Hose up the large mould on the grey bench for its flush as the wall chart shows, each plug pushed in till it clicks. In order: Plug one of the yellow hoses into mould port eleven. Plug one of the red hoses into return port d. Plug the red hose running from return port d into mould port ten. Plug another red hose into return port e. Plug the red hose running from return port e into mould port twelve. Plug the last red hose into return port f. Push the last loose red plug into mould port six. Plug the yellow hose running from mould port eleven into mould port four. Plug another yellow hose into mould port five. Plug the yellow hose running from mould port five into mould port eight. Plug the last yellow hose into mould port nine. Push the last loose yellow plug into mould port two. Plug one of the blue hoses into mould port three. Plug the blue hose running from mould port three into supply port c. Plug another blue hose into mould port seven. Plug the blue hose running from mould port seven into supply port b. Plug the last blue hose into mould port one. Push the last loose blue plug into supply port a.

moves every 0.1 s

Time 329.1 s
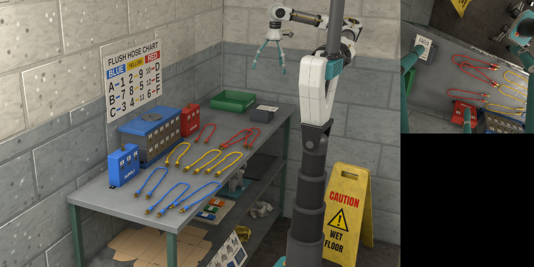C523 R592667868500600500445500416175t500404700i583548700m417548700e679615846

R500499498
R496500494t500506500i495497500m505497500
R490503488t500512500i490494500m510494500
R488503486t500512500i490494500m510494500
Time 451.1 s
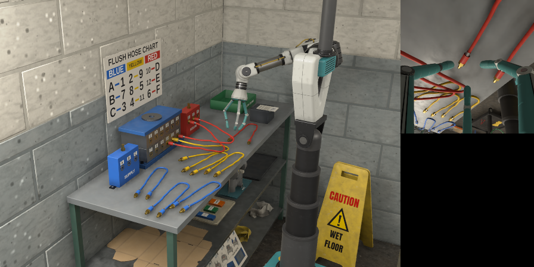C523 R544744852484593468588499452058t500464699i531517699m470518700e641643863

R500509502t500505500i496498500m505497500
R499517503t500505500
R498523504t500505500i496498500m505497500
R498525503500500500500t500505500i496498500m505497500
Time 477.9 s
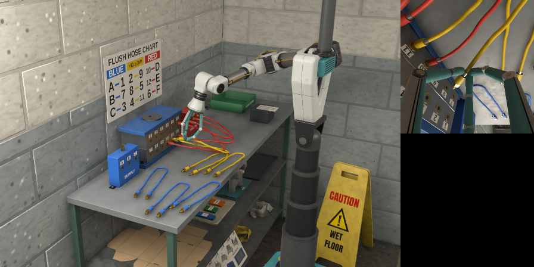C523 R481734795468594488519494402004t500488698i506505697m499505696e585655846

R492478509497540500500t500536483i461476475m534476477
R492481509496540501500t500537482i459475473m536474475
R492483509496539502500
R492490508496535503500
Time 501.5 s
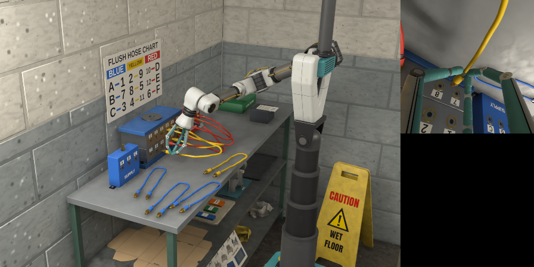C523 R466745775463593501467488406003t500485698i503503698m496504697e570672824

R491509517498519502500
R488509512499511501500
R489505507
hold
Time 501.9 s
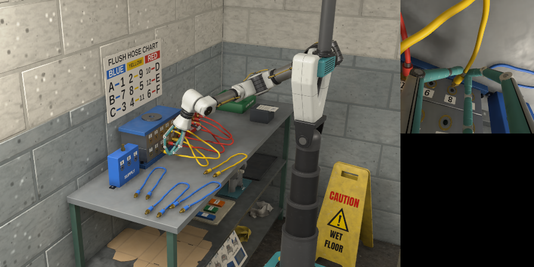C523 R463748780462593504455486412003t500485698i503503698m496504697e570675821

hold
hold
hold
hold
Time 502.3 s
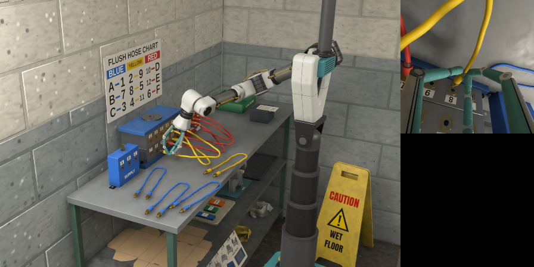C523 R462748780462592504455486412003t500485698i503503698m496504697e570675821

hold
R498498498
R495497498
R493496498
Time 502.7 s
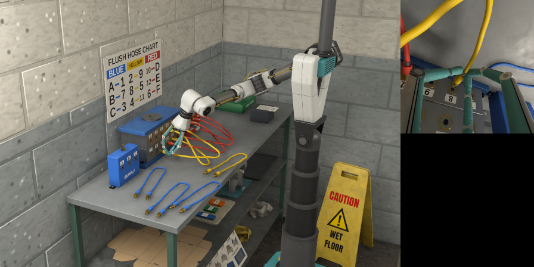C523 R462748780462592504455486412003t500485698i503503698m496504697e570675821

R492496498
R493497499
R493499499
R494501500
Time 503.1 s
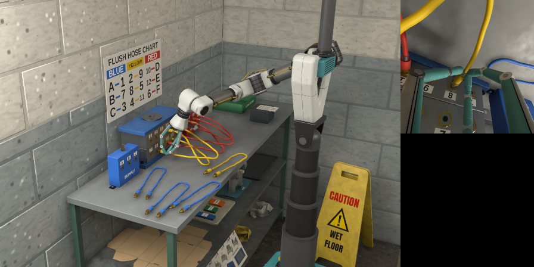C523 R459747780462592504455486412003t500485698i503503698m496504697e568674819

R495502500
R495501500
R496501501
R496500502500498501500
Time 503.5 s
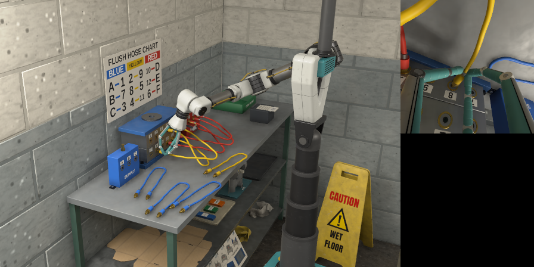C523 R458748781462593504455486412003t500485698i503503698m497504697e567674818

R496499503500497501500
R496498505501496501500t500529488i466479479m531480482
R496497505501496501500t500533486i462476475m535478478
R496498505t500536483i458474470m539475474
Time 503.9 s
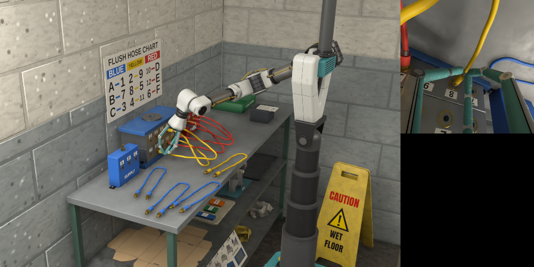C523 R457748782461592503459486410003t500486698i503503698m497504696e567673819

R497498503500498500500
hold
hold
hold
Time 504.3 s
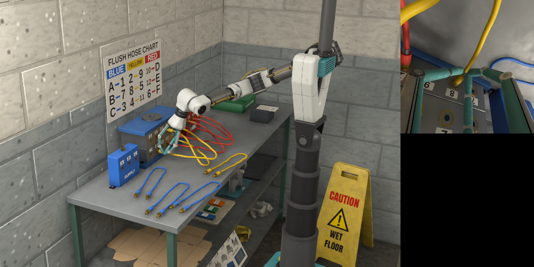C523 R457748782462592502460486409003t500486697i503503698m497504696e567673819

hold
R498499502
R497499503
R495499504
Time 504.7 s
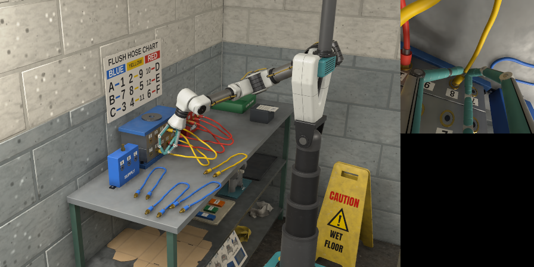C523 R457748782462592502460486409003t500486697i503503698m498504696e567673819

R493498504
R490497505
R489497505
R487496506
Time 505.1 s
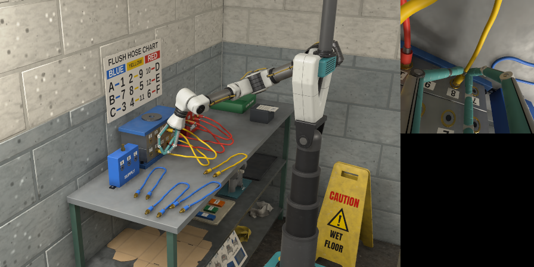C523 R456748783462593502460486409003t500486697i504503698m499504696e566672818

R486496506
hold
hold
R490497504
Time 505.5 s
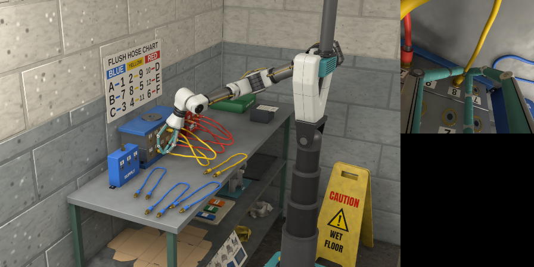C523 R455748783463593502460486410003t500486697i505503698m499504696e565672817

hold
hold
R495498502t500531486i461478475m531478479
R500499499t500511495i485492490m508492493
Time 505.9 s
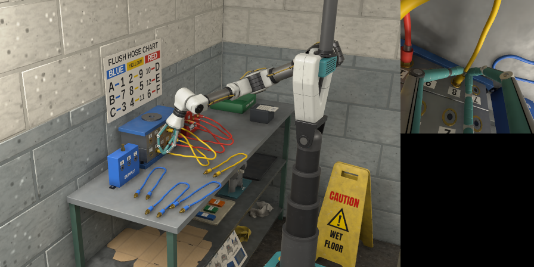C523 R455747783463593502460486410003t500485697i505503698m499504696e565672817

R502499498t500488501i515509500m481508502
R504499497t500480503i526515502m470514504
R505498496t500477503i529517502
R507496495t500486502i516509502m483509503
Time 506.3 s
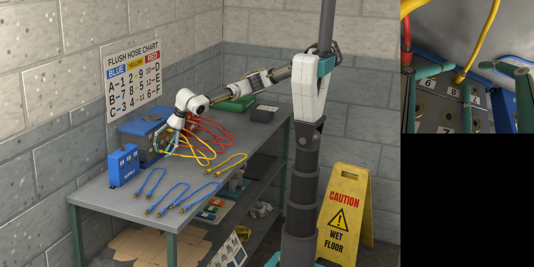C523 R456747783462592502460486409057t500464700i531518699m471517700e567673818

R508485495t500497500i504502500m495502500e502494508
R508474496500499500500t500502500m499500500e501488511
R506458497500498499500e498480514
R507448497499496498500e497475515
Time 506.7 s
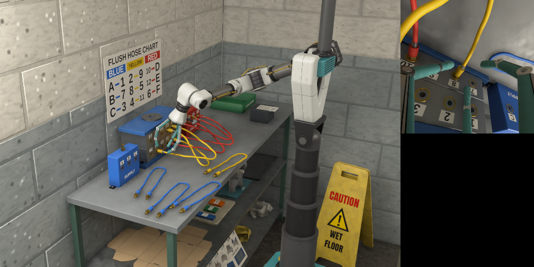C523 R458741782461592502461486409059t500464700i531518700m469518700e567670822

R517443492498492497500
R531447487496488495500
R551463479495484494500
R566480473494482493500
